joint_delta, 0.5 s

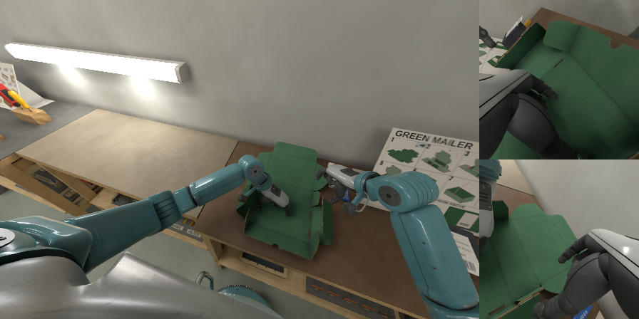R joints 28 25 -23 116 32 -80 6, 493 -147 139, 12 5 -99, 86 50 12, 49, tips 16 3 125, 15 91 126, 6 43 74. L joints 39 12 -48 84 58 -72 -47, 429 -7 14, 0 0 -100, -1 100 0, 66, tips 16 9 122, 15 -102 125, 7 -44 74. Torso joints 351. Base. Head 19 47. Camera 126 26 587, 65 22 -73, 32 -95 0

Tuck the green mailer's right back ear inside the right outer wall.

R432466521571371481643501t500500500i500500500m500500500 L503493485477474497509486t499499500i499512502m500500500 B500500500
